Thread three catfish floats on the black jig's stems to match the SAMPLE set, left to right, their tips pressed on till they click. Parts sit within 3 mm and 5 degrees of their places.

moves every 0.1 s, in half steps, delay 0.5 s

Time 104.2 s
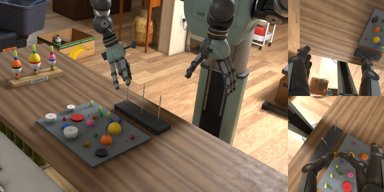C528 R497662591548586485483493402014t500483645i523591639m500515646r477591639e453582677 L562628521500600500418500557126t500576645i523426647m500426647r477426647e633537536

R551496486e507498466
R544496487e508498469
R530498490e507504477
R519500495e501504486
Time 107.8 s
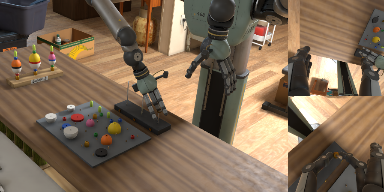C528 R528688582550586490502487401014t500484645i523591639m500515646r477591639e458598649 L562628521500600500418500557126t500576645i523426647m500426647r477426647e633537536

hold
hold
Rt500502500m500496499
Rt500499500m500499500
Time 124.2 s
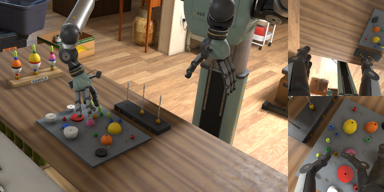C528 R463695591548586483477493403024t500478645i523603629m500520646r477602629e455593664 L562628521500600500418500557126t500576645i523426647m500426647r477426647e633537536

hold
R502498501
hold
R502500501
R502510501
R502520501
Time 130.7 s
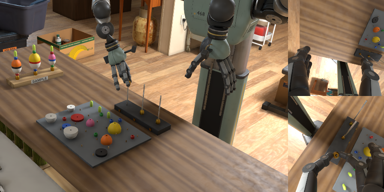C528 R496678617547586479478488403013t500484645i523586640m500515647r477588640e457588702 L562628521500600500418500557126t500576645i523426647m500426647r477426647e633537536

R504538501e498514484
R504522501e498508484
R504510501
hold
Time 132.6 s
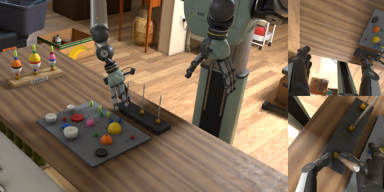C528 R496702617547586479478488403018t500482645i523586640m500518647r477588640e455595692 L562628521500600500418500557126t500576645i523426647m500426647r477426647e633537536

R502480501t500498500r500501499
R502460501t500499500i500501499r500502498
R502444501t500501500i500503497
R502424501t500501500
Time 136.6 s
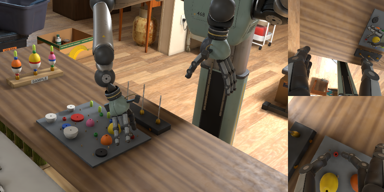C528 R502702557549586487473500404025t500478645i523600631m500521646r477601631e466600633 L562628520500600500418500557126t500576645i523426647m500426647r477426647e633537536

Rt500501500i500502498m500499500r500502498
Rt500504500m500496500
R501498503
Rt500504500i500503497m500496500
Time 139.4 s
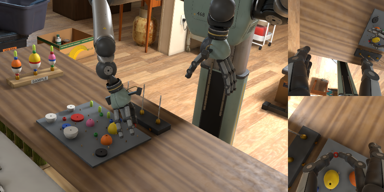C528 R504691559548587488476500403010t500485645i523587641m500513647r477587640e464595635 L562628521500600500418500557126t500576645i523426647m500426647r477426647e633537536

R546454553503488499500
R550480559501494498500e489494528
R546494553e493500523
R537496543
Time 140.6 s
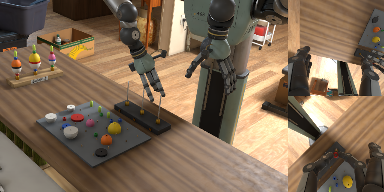C528 R524665582550587501502500400010t500485645i523587641m500513647r477587640e459579647 L562628521500600500418500557126t500576645i523426647m500426647r477426647e633537536

R523512501
R521516502
R512516503
R504514501
R499514502
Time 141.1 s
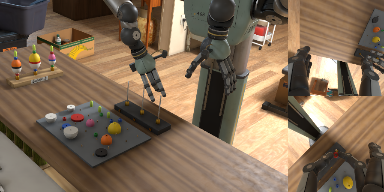C528 R525665582550587501502500400010t500485645i523587641m500513647r477587640e459580647 L562628521500600500418500557126t500576645i523426647m500426647r477426647e633537536

R501516503
R501522503
R502528501
R501540503e503518488
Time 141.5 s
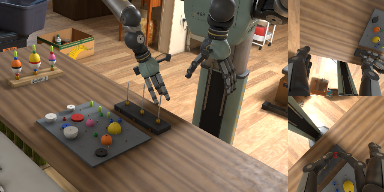C528 R528669582550587501502500400010t500485645i523587641m500513647r477587640e459582645 L562628521500600500418500557126t500576645i523426647m500426647r477426647e633537536

R503556503e506526485
R501568503e508534486
R501574503
R503566503
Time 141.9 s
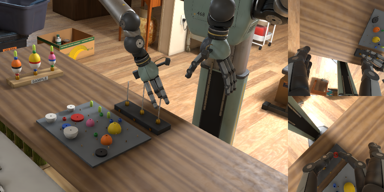C528 R528673582550587501502500400010t500485645i523587641m500513647r477587640e459584644 L562628521500600500418500557126t500576645i523426647m500426647r477426647e633537536

R503552503
R501536503
R501522503
R501510503
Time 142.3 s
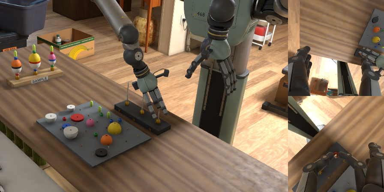C528 R528686582550587501502500400010t500485645i523587641m500513647r477587640e461590642 L562628521500600500418500557126t500576645i523426647m500426647r477426647e633537536

hold
hold
Rt500502500m500496499
Rt500499500m500499500
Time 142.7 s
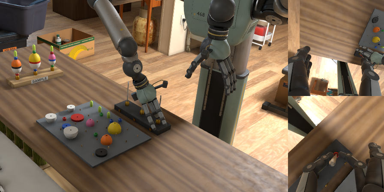C528 R528697582550587501502500400010t500485645i523587641m500513647r477587640e462597640 L562628521500600500418500557126t500576645i523426647m500426647r477426647e633537536

Rm500501500
hold
Rt500499500m500501500
Rt500498500m500501500
Rt500495500m500504500
Rt500496500
R502498501i500504497r500504497
Ri500510493r500509494
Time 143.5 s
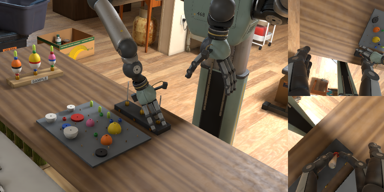C528 R528698582550587501502500400014t500484645i523587641m500515647r477587640e462598640 L562628521500600500418500557126t500576645i523426647m500426647r477426647e633537536

R502492501i500512491r500510493
R501482503i500510492r500508495
R501466503i500507494r500506496
R500448500r500505496e495468502
R500432500r500504496e493460506
R499418502r500503497e493452512
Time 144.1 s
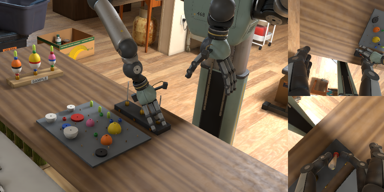C528 R528698582550587501502500400021t500480645i523590638m500519647r477590638e462598639 L562628521500600500418500557126t500576645i523426647m500426647r477426647e633537536

R495408502t500498500m500501499
R482408502i500501500
R460426503502502501500
R431452505500504500500i500501500m500501500
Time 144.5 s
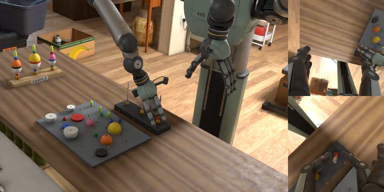C528 R528691582550587501502500400021t500480645i523601630m500519647r477599632e461594641 L562628521500600500418500557126t500576645i523426647m500426647r477426647e633537536

R413482507501510498500
R406504508501520498500
R410524510502528501500e488508547
R415538509502532501500e489514543
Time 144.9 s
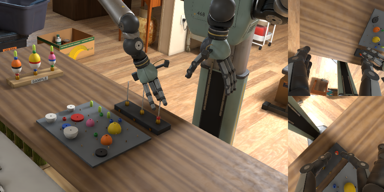C528 R526672582550587500501500400023t500479645i523602629m500519646r477602629e459583645 L562628521500600500418500557126t500576645i523426647m500426647r477426647e633537536

R422548508499534502500e492522542
R431560507499536502500
R439566508500534500500
R448566507500528500500
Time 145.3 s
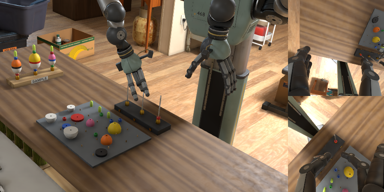C528 R509667583550586496492500400024t500478645i523602630m500520646r477602629e456580656 L562628521500600500418500557126t500576645i523426647m500426647r477426647e633537536

R457562505499520502500
R473554502499510502500
R486540503499504502500
R497526503
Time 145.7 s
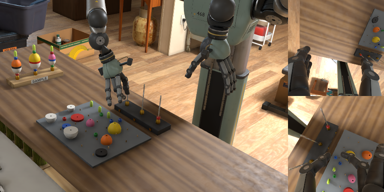C528 R491677584547587484467500405024t500478645i523601630m500520646r477602629e454585665 L562628521500600500418500557126t500576645i523426647m500426647r477426647e633537536

R502512501 L504498501
hold
R502500501
hold
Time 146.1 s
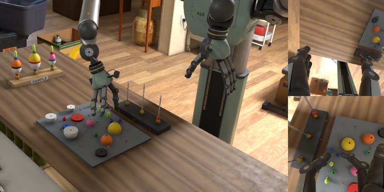C528 R481691585545586477454501411024t500478645i523601630m500520646r477602629e454592668 L562628521500600500418500557126t500576645i523426647m500426647r477426647e633537536

hold
hold
hold
R504496500
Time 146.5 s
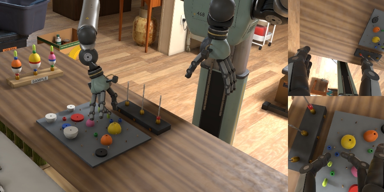C528 R481695585544587477453500412024t500478645i523601630m500520646r477602629e454594668 L562628521500600500418500557126t500576645i523426647m500426647r477426647e633537536

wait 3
R501510498
R499522497
R501532498
R500534500e504514480
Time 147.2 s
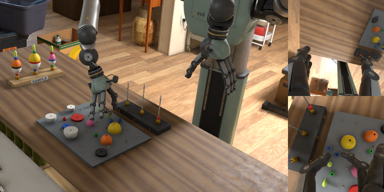C528 R481695585544587477453500412024t500478645i523601630m500520646r477602629e454594667 L562628521500600500418500557126t500576645i523426647m500426647r477426647e633537536

R502530501e504514484
R502522501e503514486
R504516501e504508491
R501510503
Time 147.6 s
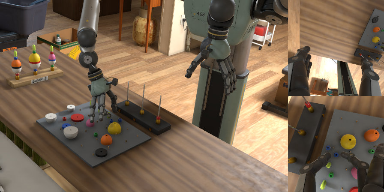C528 R480698584544587477453500412024t500478645i523601630m500520646r477602629e454595666 L562628521500600500418500557126t500576645i523426647m500426647r477426647e633537536

hold
hold
Rt500502500m500499500r500501500
Rt500505500m500496500
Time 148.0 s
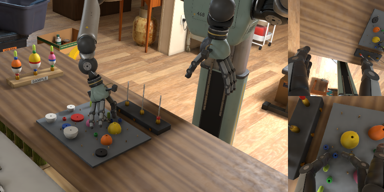C528 R480705584544587477453500412024t500478645i523601630m500520646r477602629e455598664 L562628521500600500418500557126t500576645i523426647m500426647r477426647e633537536

hold
Rt500505500m500496500
Rt500505500m500496500
Rt500505500m500496500
Rt500505500m500496500
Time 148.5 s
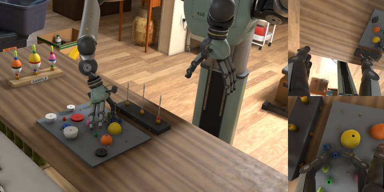C528 R480706584544587477453500412023t500479645i523601630m500520646r477603628e455599663 L562628521500600500418500557126t500576645i523426647m500426647r477426647e633537536

Rt500501500m500499500
Rt500503499i500500499m500495498r500499501
Rt500503498i500497502m500493497r500496504
Rt500505498i500496504m500492497r500494505
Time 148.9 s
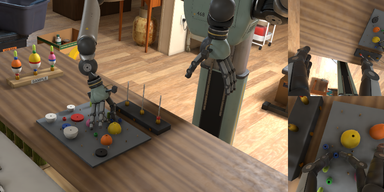C528 R480706584544587477453500412013t500484645i523601630m500515646r477603629e455599663 L562628521500600500418500557126t500576645i523426647m500426647r477426647e633537536

R504500501i500497503r500493505
Ri500498501r500495504
Rr500494505
Ri500499501r500493504
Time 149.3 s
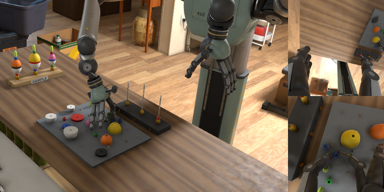C528 R480706584544587477453500412010t500486645i523600632m500514647r477602629e455599663 L562628521500600500418500557126t500576645i523426647m500426647r477426647e633537536

Rr500496503
hold
R502496501r500497502
R502492501r500499501
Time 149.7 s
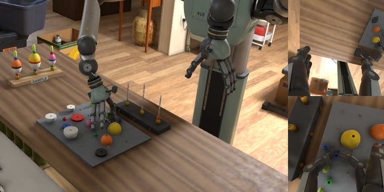C528 R480706584544587477453500412009t500486645i523593637m500513646r477595635e455599663 L562628521500600500418500557126t500576645i523426647m500426647r477426647e633537536

R502482501
R502470501
R504456501m500494498r500503498
R506442502500498500500
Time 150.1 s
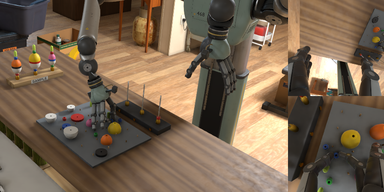C528 R480706584544587477453500412009t500486645i523593637m500513646r477591638e455599663 L562628521500600500418500557126t500576645i523426647m500426647r477426647e633537536

R510432506500492500500
R518426509500484500500e496458500
R523422511500476500500
R528420511500468500500
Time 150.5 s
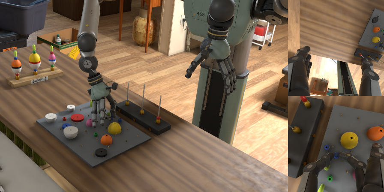C528 R480701584544587477453500412009t500486645i523594637m500513646r477590639e455597665 L562628521500600500418500557126t500576645i523426647m500426647r477426647e633537536

R531426514503466499500
R533426515503464499500
R538428517500468500500
R543434521500476500500
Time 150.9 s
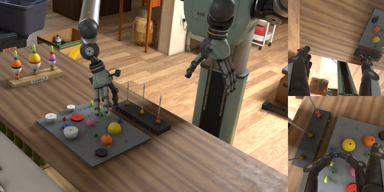C528 R483686586546587480460499408009t500486645i523594637m500513646r477593637e454590668 L562628521500600500418500557126t500576645i523426647m500426647r477426647e633537536

R552450527501484498500e504474500
R560476532503492499500
R560492532
R549498528
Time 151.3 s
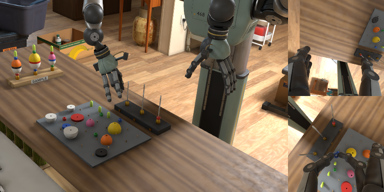C528 R490670589549587492484500401009t500486645i523594637m500513646r477593637e454581666 L562628521500600500418500557126t500576645i523426647m500426647r477426647e633537536

R535500520
R523498513
R514498508
hold
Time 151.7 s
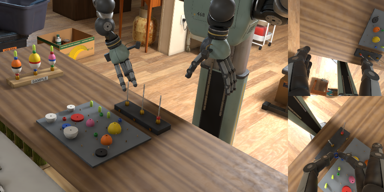C528 R501662595550587497494500400009t500486645i523594637m500513646r477593637e454576668 L562628521500600500418500557126t500576645i523426647m500426647r477426647e633537536

hold
hold
R512502503491500501500
R522506504483500500500
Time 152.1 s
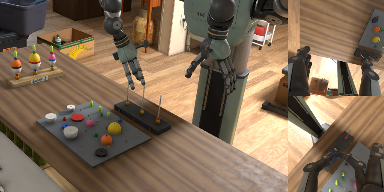C528 R507662599550587498494501400009t500486645i523594637m500513646r477593637e454577670 L562628521500600500418500557126t500576645i523426647m500426647r477426647e633537536

R525510508480500501500
R521512506482500502500
R513512505
R506514502
R502514501
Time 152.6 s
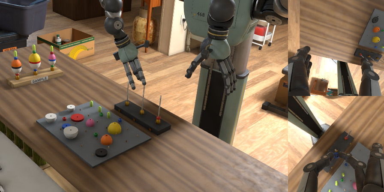C528 R509662599550587496494498400009t500486645i523594637m500513646r477593637e454578672 L562628521500600500418500557126t500576645i523426647m500426647r477426647e633537536

R502516501
R502522501
R502530501
R504546501e500516483
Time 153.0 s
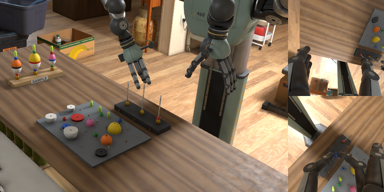C528 R512665600549586486495487401009t500486645i523594637m500513646r477593637e453581678 L562628521500600500418500557126t500576645i523426647m500426647r477426647e633537536

R504562501e500522478
R504576501e501532477
R504582501e503538477
R504572501e503536482
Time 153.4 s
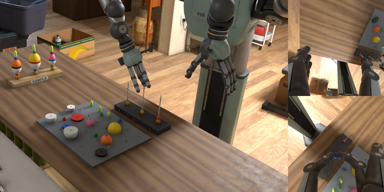C528 R512670600549586486495487401009t500486645i523594637m500513646r477593637e453583677 L562628521500600500418500557126t500576645i523426647m500426647r477426647e633537536

R501558503m500496499r500501499e503528486
R501542503e503518488
R501524503t500501500
R501512503
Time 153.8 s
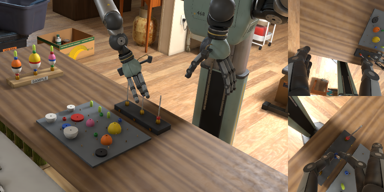C528 R512683600550586486495487401009t500486645i523594637m500513646r477593637e453588673 L562628521500600500418500557126t500576645i523426647m500426647r477426647e633537536

hold
hold
hold
Rm500498499r500502499
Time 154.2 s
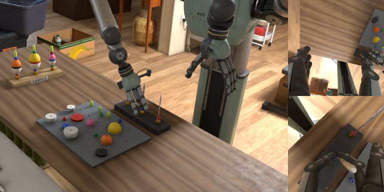C528 R513695599550586486495487401002t500490644i523594637m500510645r477592638e454594669 L562628521500600500418500557126t500576645i523426647m500426647r477426647e633537536

Rm500499500r500501500
Rt500499500m500501500
hold
Rt500498500m500501500
